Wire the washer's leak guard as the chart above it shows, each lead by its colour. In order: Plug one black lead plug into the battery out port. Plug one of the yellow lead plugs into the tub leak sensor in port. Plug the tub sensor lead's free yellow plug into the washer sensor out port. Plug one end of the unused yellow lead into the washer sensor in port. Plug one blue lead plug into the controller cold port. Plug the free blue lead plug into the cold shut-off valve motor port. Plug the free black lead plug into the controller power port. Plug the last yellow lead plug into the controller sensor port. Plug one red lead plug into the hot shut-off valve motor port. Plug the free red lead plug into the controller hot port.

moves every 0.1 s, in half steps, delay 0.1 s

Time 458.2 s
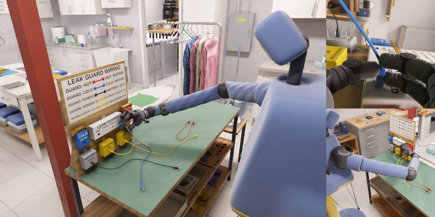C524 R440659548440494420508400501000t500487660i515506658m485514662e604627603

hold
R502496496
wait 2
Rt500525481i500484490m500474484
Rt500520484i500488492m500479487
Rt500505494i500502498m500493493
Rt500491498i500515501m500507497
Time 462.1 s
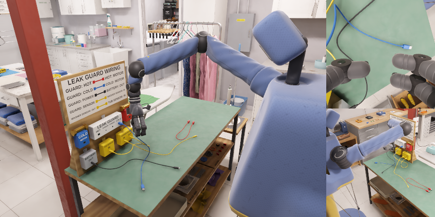C524 R467660511507598481552480417028t500474659i515524660m485525660e553544573

R509540433510416508500e438486439
R511542432509414509500e445500448
R511544432507418510500e452500453
R510544434505422511500
R510546434502430510500
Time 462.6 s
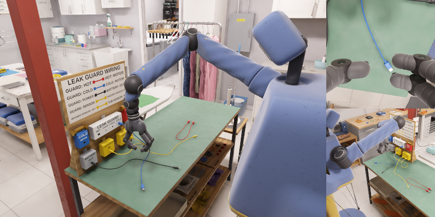C524 R470672493508600497597492478028t500474659i515524660m485525660e539541557

R511548436501444509500
R511548439500454507500
R508544445500466507500
R506536459499478506500
R507524471500486503500
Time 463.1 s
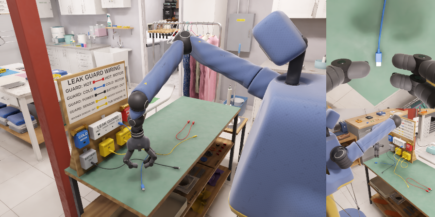C524 R472685478501600501597499524028t500474659i515524660m485525660e530545550

R505512482498492501500
hold
hold
hold
R499508498t500501499i500499500m500499500
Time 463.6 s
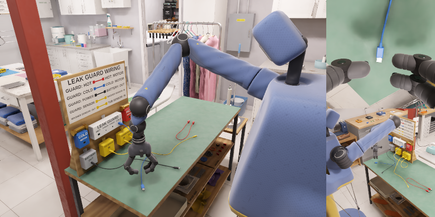C524 R473688475501600500596500529028t500474659i515524660m485525660e529547549

R500524500497500500500t500505497i500495498m500496498e495518503
R500546503494500499500t500502499i500498499m500499500
R498560504492502499500t500506498i500495498m500495499
R498568504492502499500t500500501i500500501m500500501
R497562502494502499500t500504499i500496499m500496499
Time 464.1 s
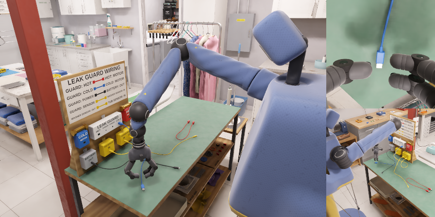C524 R472700476502600495596499528020t500478657i515521659m485521659e528558553

R499546498t500497501i500502501m500502501
R500530497498500501500t500497501i500502501
R502520496
R502516496m500501501
R500512497
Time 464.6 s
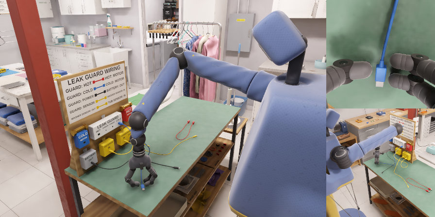C524 R472710477502600493596500528024t500476658i515522660m485522660e526565554

R500506497
hold
R500502497
Ri500502502
hold
Rt500505501i500498502m500496500
Ri500497502m500495500
